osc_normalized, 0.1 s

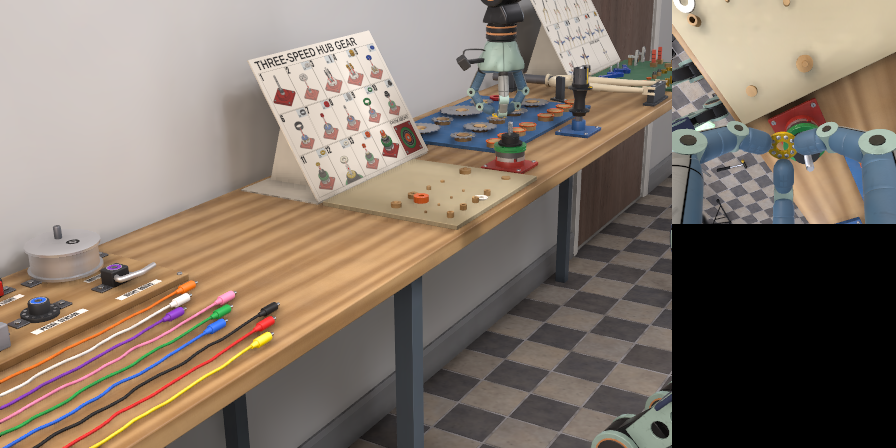R 459 -19 126, 0 0 -100, 68 -74 0, 21, tips 0 -20 132, 16 9 132, -15 8 132. Base. Camera -612 1503 551, 67 -66 -33, -71 -70 -4

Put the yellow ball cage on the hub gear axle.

[0.025, -0.102, -0.023, 0.000, 0.000, 0.000, 0.90, 0.000, 0.000, 0.000, 0.000, 0.000, 0.000, 0.000, 0.000, 0.000, 0.000, 0.000, 0.000]
